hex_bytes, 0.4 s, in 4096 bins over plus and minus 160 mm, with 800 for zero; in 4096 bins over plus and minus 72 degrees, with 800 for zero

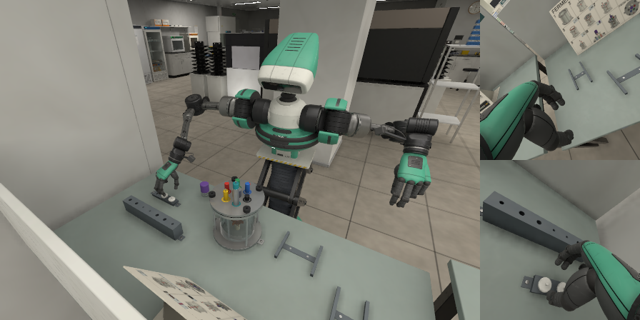R -331 624 791, -1 100 0, -73 -1 -69, 47, tips 15 16 124, 24 78 125, 7 78 125, -10 41 66, -21 39 59. L 476 440 519, -1 100 0, 45 0 89, 46, tips 15 -16 124, 24 -77 125, 6 -77 125, -10 -40 66, -22 -39 60. Base. Camera 703, 0 51 86, 100 1 0

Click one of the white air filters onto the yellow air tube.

7E17E88E080080080085180080080080080080080080080080080080080080080080080080080080080085E800800800800800800800800800800800800800800800800800800
